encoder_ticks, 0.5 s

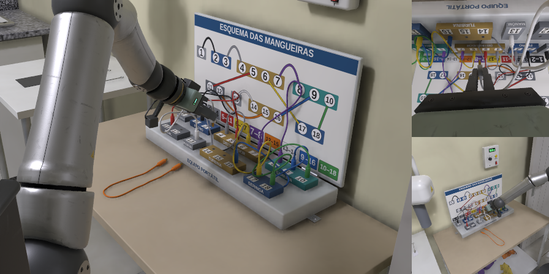R joints 5 32 1 98 -77 37 102, 681 -183 168, 48 -62 -62, 74 66 -9, 10. Torso joints 458. Base. Camera -427 -232 639, 90 5 -43, 6 -100 1
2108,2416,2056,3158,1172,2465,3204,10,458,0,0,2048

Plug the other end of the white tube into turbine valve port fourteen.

2063,2475,1992,3183,1000,2421,3463,0,457,0,0,2048
